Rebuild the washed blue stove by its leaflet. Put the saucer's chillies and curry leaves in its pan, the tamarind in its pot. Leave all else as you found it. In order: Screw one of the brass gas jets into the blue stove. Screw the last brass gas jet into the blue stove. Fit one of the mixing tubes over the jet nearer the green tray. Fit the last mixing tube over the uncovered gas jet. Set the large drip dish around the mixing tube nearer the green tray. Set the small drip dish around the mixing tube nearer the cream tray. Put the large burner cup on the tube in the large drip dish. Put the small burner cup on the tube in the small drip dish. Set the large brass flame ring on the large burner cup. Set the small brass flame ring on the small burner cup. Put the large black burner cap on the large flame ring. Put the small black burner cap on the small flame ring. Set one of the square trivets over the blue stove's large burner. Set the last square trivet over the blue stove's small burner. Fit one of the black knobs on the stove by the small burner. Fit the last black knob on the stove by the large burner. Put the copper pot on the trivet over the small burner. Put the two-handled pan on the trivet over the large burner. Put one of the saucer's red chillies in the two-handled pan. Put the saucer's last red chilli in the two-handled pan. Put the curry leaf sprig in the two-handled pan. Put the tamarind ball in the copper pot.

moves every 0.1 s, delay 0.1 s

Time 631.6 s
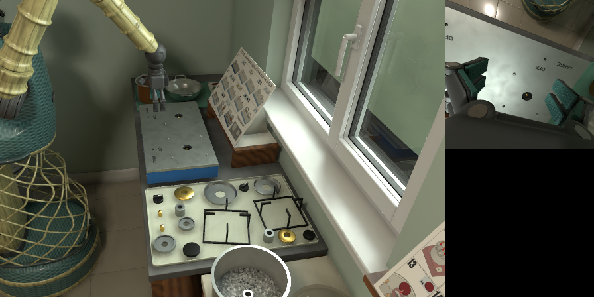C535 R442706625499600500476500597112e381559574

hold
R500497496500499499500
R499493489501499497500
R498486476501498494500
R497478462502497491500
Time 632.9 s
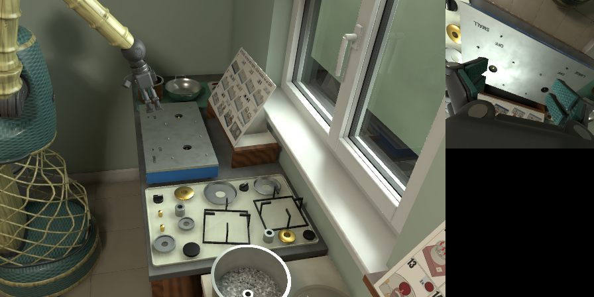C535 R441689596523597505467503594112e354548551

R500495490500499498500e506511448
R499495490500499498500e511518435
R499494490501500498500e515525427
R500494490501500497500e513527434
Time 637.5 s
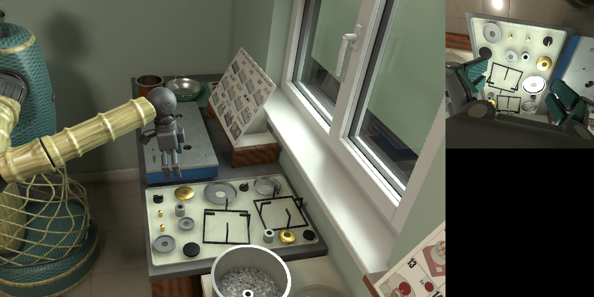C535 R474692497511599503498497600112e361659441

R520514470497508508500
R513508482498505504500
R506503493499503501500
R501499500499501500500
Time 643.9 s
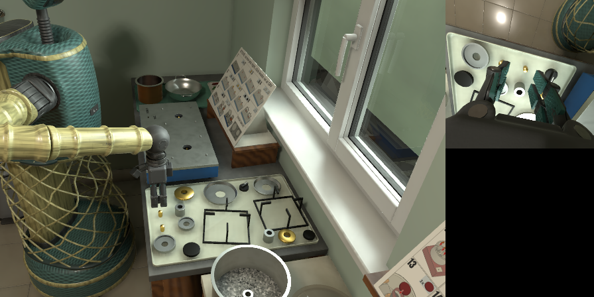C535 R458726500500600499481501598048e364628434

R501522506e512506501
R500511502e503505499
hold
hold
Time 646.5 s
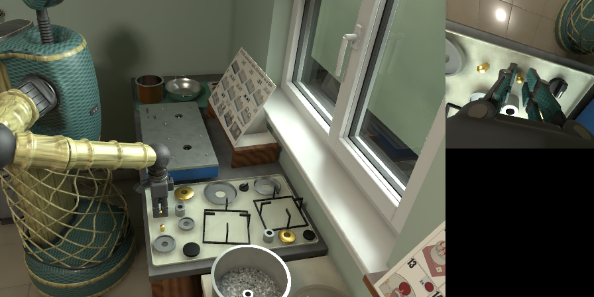C535 R458743503500600499479501598021e374632435

hold
R500500500500500500497
hold
R500500500500500500487
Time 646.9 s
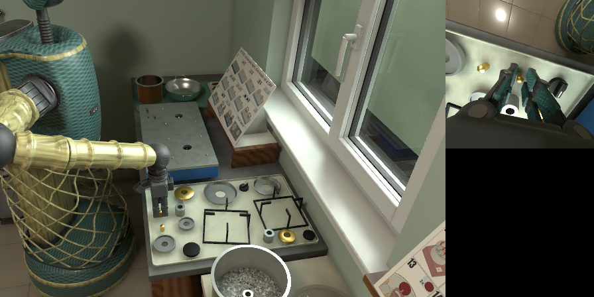C535 R458743503500600499479501598018e374632435

R500499501
hold
hold
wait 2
R500492500e495501498
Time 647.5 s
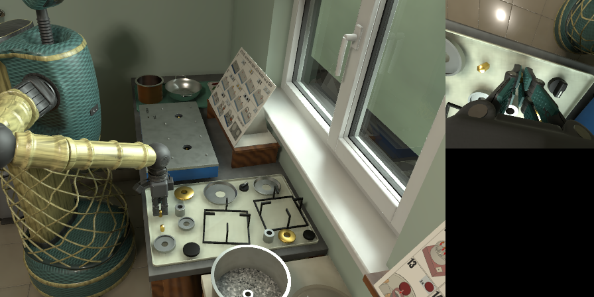C535 R458743503500600500479501598007e374632435

R500481501500499500500e492498498
R500466507500495500500e492490501
R500455514500490500500e493483504
R501457525500481501500e503481508
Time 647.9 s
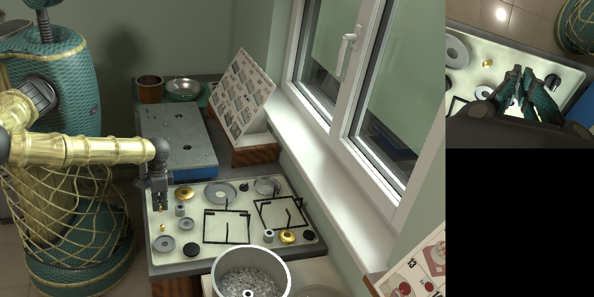C535 R458735504501600500476500597007e372630435

R502466535500472501500e515481512
R503479540500468501500e523483514
R502489540500468500500e526487514
R501494540500468500500e528490515
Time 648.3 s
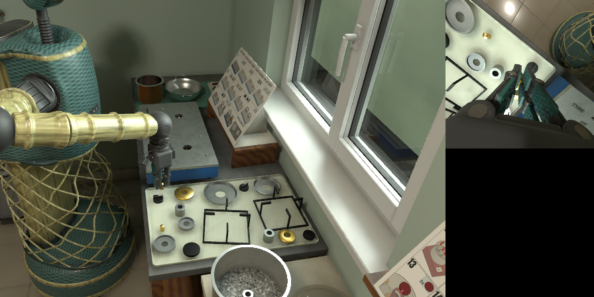C535 R459720517500600500443500582007e376623439

R502496540500468500500e530492516
R503496540500468500500e529493516
R502496540501467500500e529494517
R501496539501468500500e529496518
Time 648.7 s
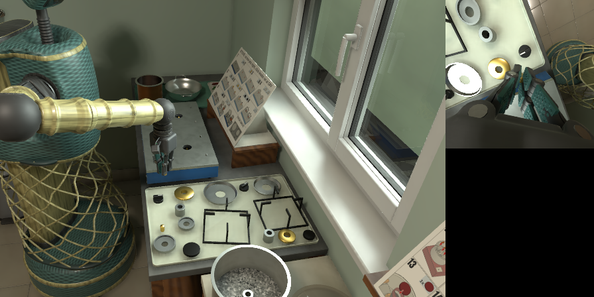C535 R460718533500600499411501547007e389618447

R502496539500468500500e530495519
R502497539500468500500e530496520
R502496539501468500500e529497522
R502496539501469500500e528498521
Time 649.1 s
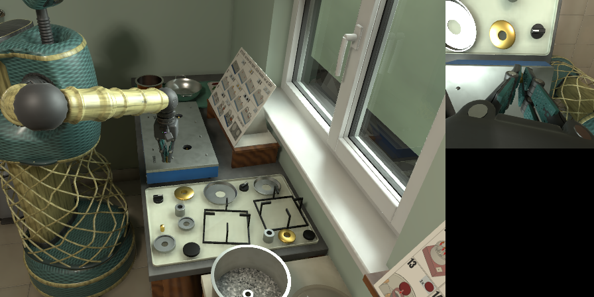C535 R460717550500600499400500500007e402616455

R502496538500469500500e528500521
R502497540500468500500e529501523
R502496540501467500500e528501524
R502496540501467500500e528501525
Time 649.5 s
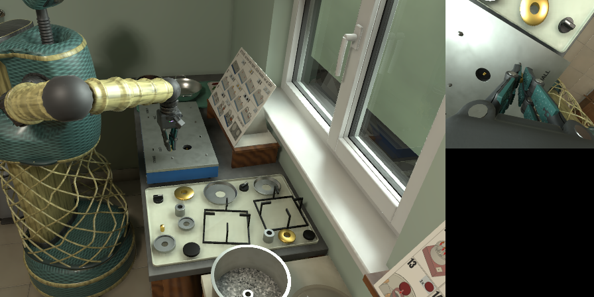C535 R461715569500600499414500449007e418615468

R501496539500468500500e527502525
R502497539500468500500e527504526
R502496539501468500500e525505526
R501496539501468500500e525506527
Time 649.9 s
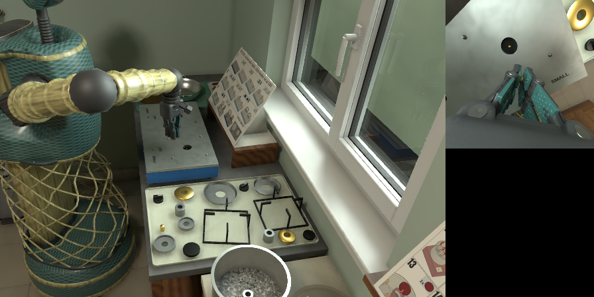C535 R462714584500600499443499418007e427616477

R501496539501468500500e524506528
R502497539500469500500e524506529
R502496540500468500500e524508530
R502496540501468500500
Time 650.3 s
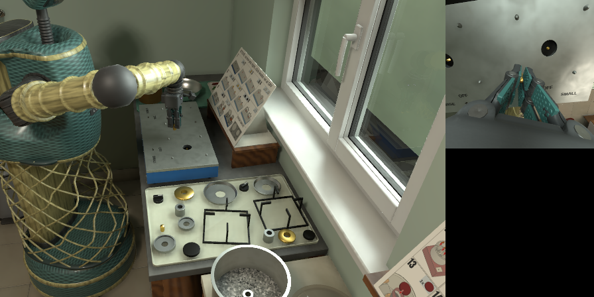C535 R463712602499600499492499400007e440619493

R502496539501468500500
R501497538501468500500e520510531
R501497539501468499500e520513531
R502499539501468499500e519512532
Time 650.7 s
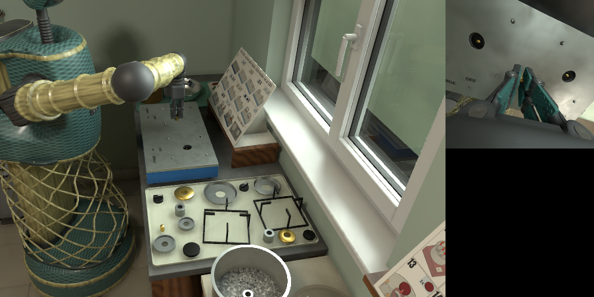C535 R464710619499600500539500408007e449623506

R502502538501469500500e517511532
R501511531500474500500e516515528
R501520524500480499500e515520524
R501523514501488499500e510517514
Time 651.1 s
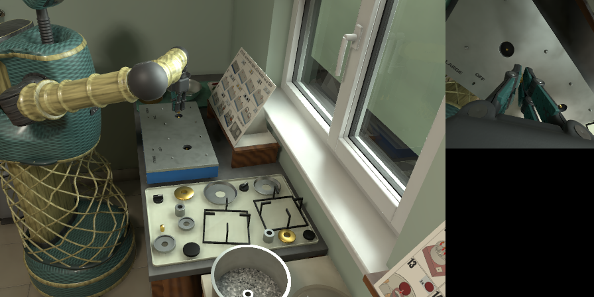C535 R464713634499600499574500432007e456629519

R500520506501495500500e506512506
R500510501
hold
hold
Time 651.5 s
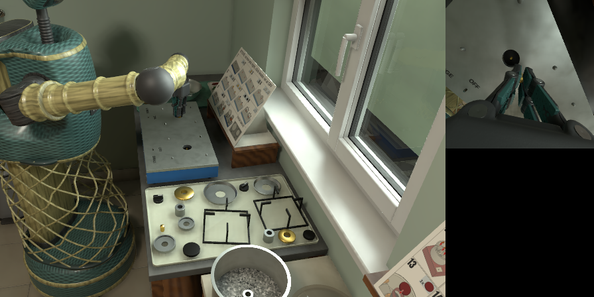C535 R465720636499600500579500438007e457632520

hold
R499501504
R498503510
R497505516
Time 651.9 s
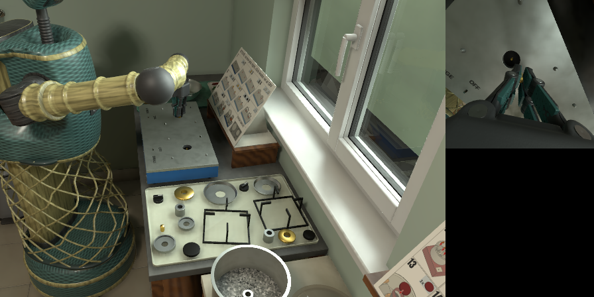C535 R464720638500600500579501438007e458632522

R497505519
R497504516e505505515
R497503512
hold
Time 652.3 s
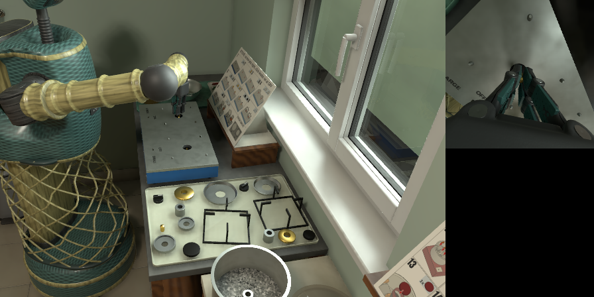C535 R463722644499600500578500438007e459633528

R500500502
hold
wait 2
R500501500
R500503500
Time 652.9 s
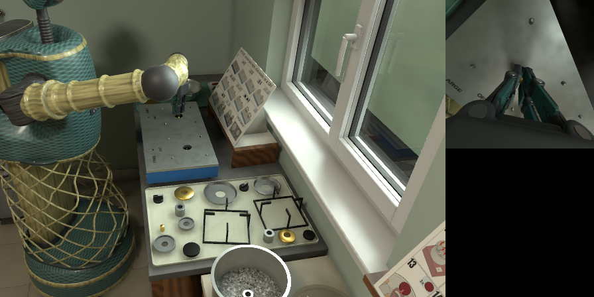C535 R463722645500600500578500438007e460634529

R500505500
R499505500
R499504500
R500504500
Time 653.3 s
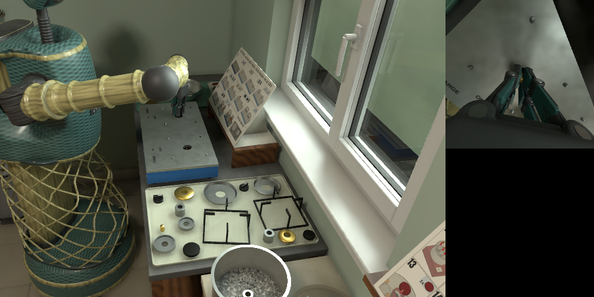C535 R463725645500600500578500438007e460634530

R500504500
R500500500
hold
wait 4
R500500500500522500500
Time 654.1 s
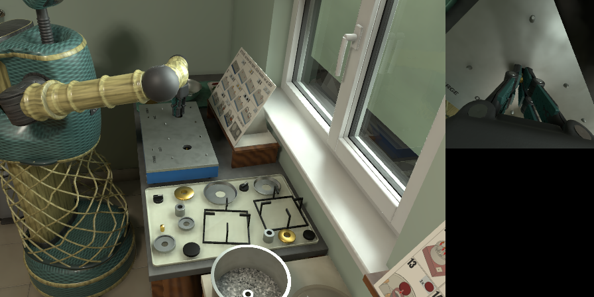C535 R463725645500600500578501438007e460634530

R500500500500544500500e496485504
R500500500499552501500e496485505
R500500500499553501500e496484506
R500500500500554500500
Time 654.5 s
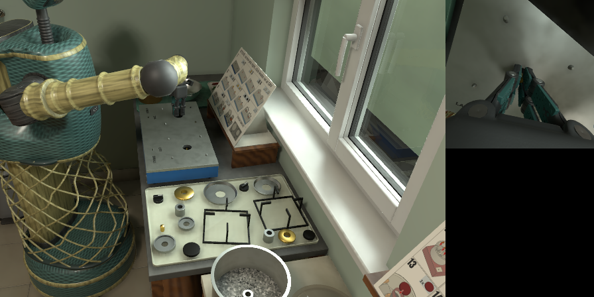C535 R463725645499600500539500408007e459630531

R500500500500553500500e494481508
R500500500499553501500
R500500500499553501500e493480510
R499500500499553500500
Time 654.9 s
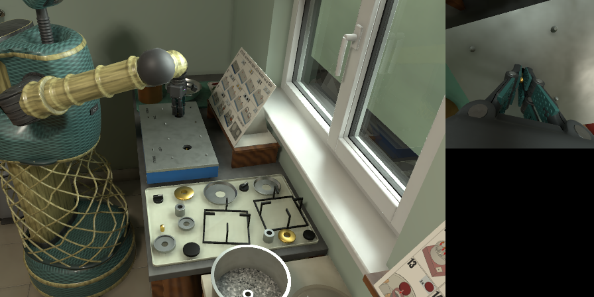C535 R463725645499600501462500408006e456621534

R499500500499553500500e491478512
R500500500499553501500
R500500500500554501500e490477514
R499500501499554500500
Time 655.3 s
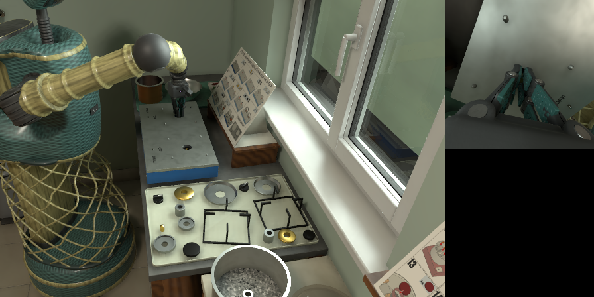C535 R463725645499600500408499462006e453612539

R499500501499553500500e487474518
R499500501499552501500
R499500501500552501500e484474520
R499500501500553500500
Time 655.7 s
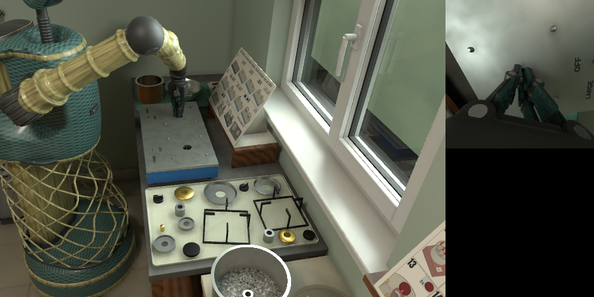C535 R463725645499600500408499539006e447601546

R499500501499553500500e481473525
R499500501499553501500
R499500501500553501500
R499500501499553500500e477476532
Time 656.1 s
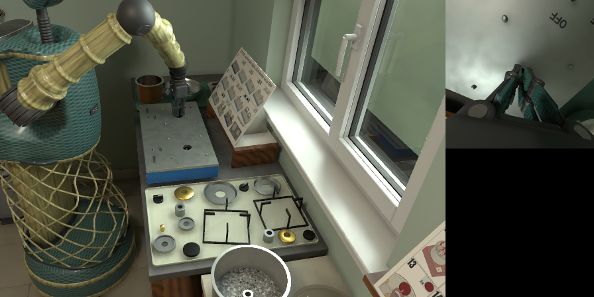C535 R463725645499600500463499593006e439590557

R499500501499552500500
R499500501500549501500
R499500501500547501500e486489520
R499500501499546500500e496497507
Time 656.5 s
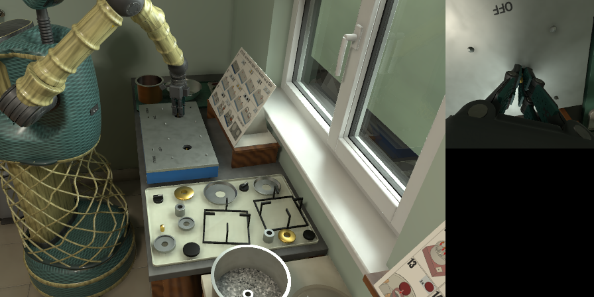C535 R463725645499600501546500589006e428579572

R499500501499546500500e500500501
R499500501500538501500e499499503
R499500501500520501500
R499500501500505500500
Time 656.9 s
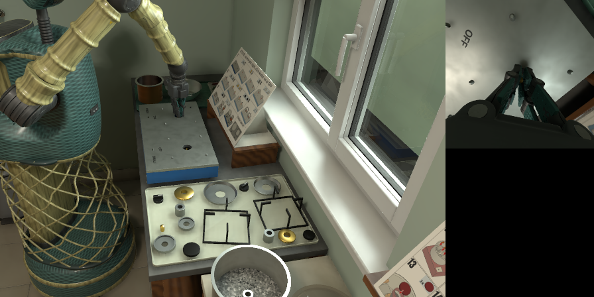C535 R463725645500600500586500551006e427579573

hold
hold
R500500500500500500500
hold
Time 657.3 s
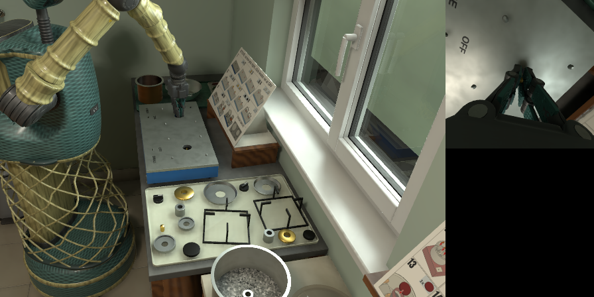C535 R463725645500600500589500546006e427578574

hold
hold
R499500501500478500515
R499500501500457500500e522517471
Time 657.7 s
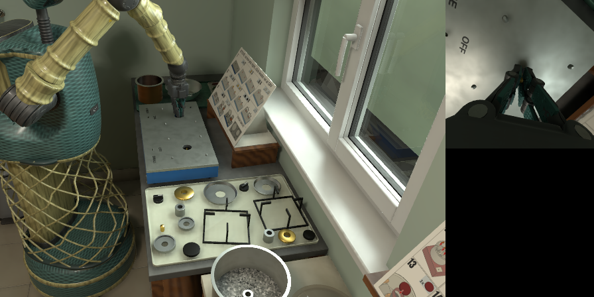C535 R463725645500600500583500556009e428579572

R499500501501448500500
R501500499501448500500e526525465
R500500500500449500500
R500501500500449499500e522527472
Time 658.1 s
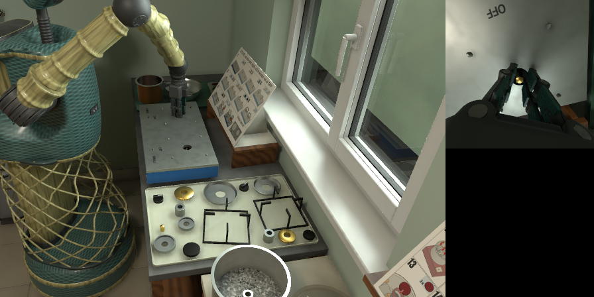C535 R463725645499600501530500595021e436586561

R500501500500449499500
R500500500500449500500e520528474
R500499500500448500500
R500500500500449499500e516527479
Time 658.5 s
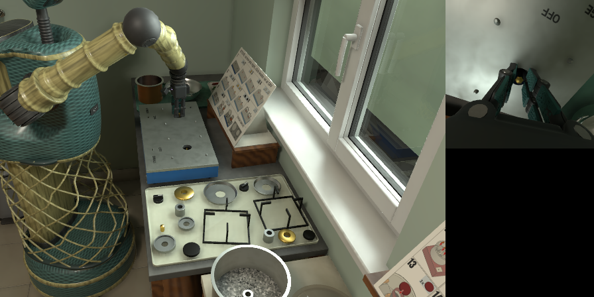C535 R463725645499600500455499589021e445598549

R500501500500450499500
R500501500500449500500e513526483
R500500500500449500500
R500500500501448500500e511525485
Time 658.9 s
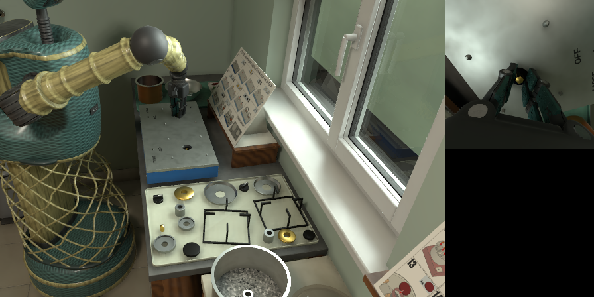C535 R463725645499600500403499525021e452611540

R500500500501449499500e510524486
R500500500500449499500e509523489
R500500500500449499500
R500500500500449500500e507520492
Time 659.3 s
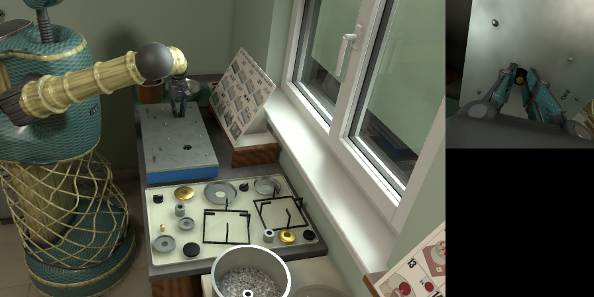C535 R463725645499600500408500460021e455619536

R499500500500449500500e507520492
R500501500500449499500e507520493
R500501501500448499500
R500500501500452500500e505517494
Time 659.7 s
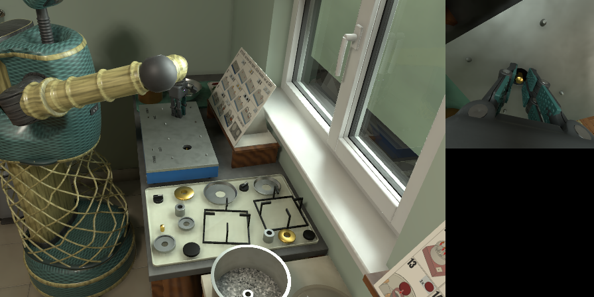C535 R463725645500600500461500408021e458627532

R500500500500470500500
hold
hold
R499500500500500500485
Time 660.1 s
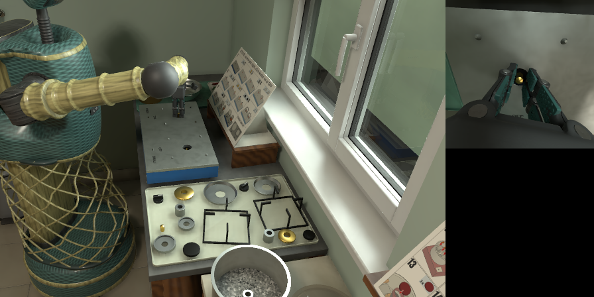C535 R463725645499600500497500400021e460632531

hold
hold
hold
hold
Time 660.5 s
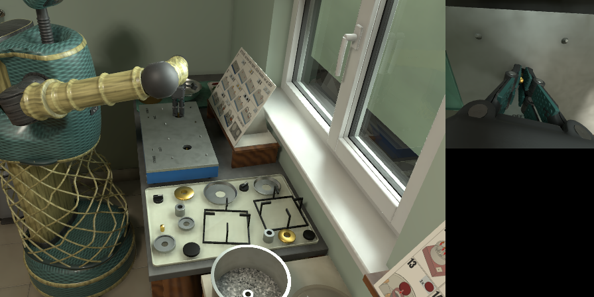C535 R463726645499600500497500400007e460632531

hold
R500500500500521500500e498493502
R500500500500543500500e496486504
R500500500500552500500
R500500500499554501500e494480507
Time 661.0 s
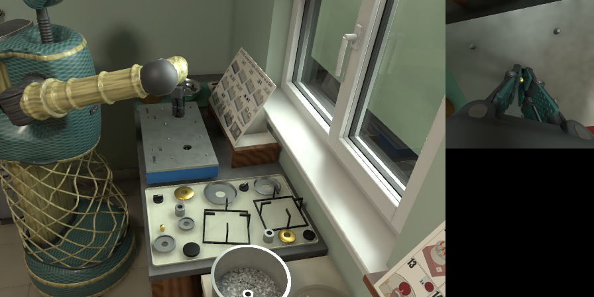C535 R463726645500600500467500406007e459629532

R500500500499555501500e494481508
R500500500500555501500e493480509
R500500500499554500500e492477511
R500500500499555500500
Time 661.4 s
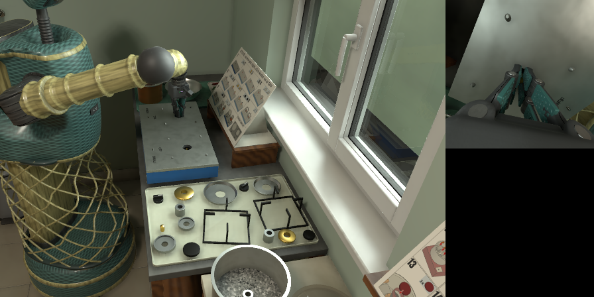C535 R463726645499600501405499467007e455618536

R500500500499555501500e490476513
R500500500500555501500e490477513
R500500500500554501500e489476515
R500500500499554500500e487474518
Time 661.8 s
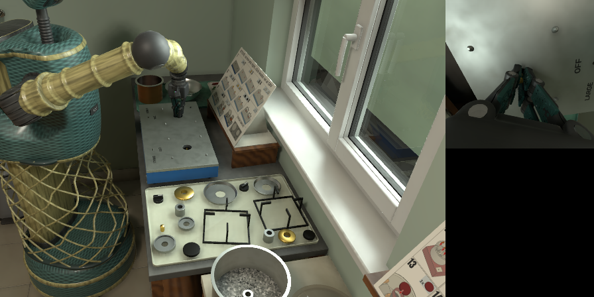C535 R463726645499600501407499537007e452610540

R500500500499554500500
R500500501499555501500e484472522
R500500501499555501500
R500500501499555500500e481472526
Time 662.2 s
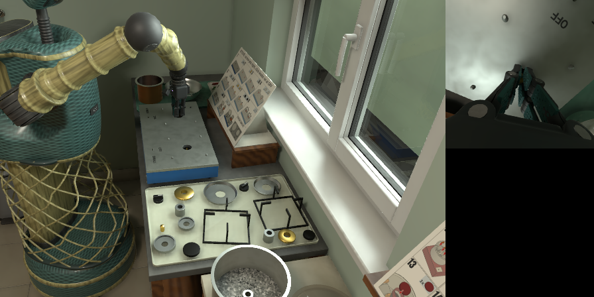C535 R463726645499600501463499593007e446599548

R500500501499554500500
R500500501500554501500e478473530
R500500501500555500500e476474533
R499500501499554500500
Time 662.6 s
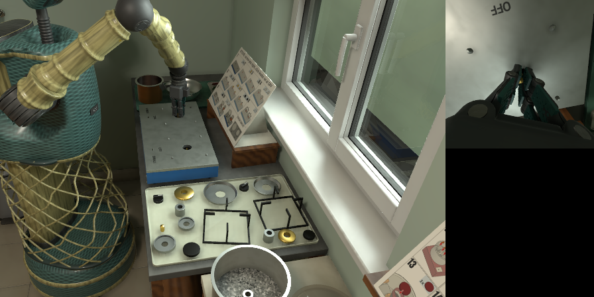C535 R463726645499600501541500591007e437587560

R500500501499551501500e475480534
R500500501499547501500e485489521
R500500501500535500500e493495510
R500500501500518500500
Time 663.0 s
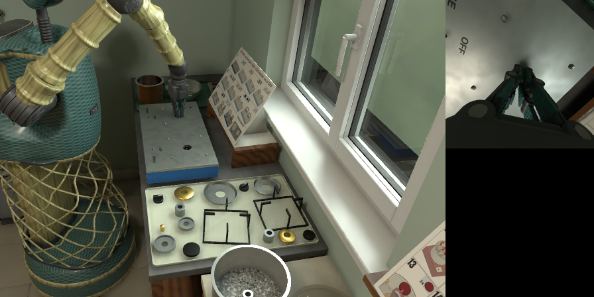C535 R463726645499600500595501531006e428579572

hold
hold
R500500500500500500500
hold
